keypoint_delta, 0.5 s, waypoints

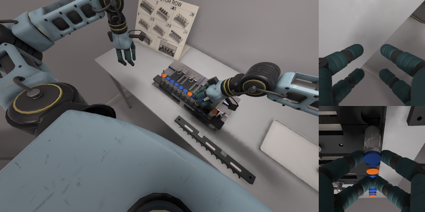R 177 410 249, -35 88 31, -68 -1 -73, 16, tips 18 -15 131, 19 17 131, -19 7 127, -19 -5 127. L -142 355 413, 0 100 0, -7 0 -100, 20, tips 19 18 131, 19 -18 131, -19 -18 131, -19 18 131. Base. Camera 550, 0 90 44, 100 0 0

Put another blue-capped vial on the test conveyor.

R500511500489501489510501510t500510496i500484494m500496498r500505498 L500500500500500505499500496i500500501m500500500r500500500 B500500500
